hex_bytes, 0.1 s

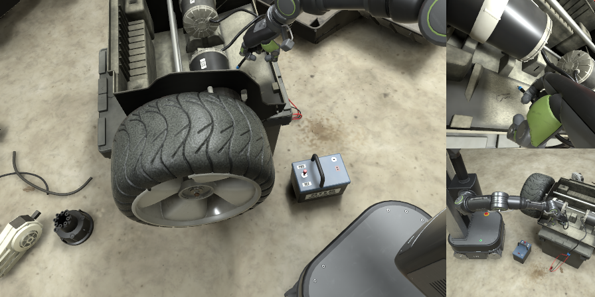R 30 703 635, 19 98 -1, -92 18 35, 13, tips 18 30 98, 20 69 98, 6 50 71, -12 46 64, -26 44 58. Camera 1119, -9 88 47, 99 10 0

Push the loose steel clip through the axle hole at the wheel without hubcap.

800800800800800800DED8008008008008008007F2800802800800800800800800
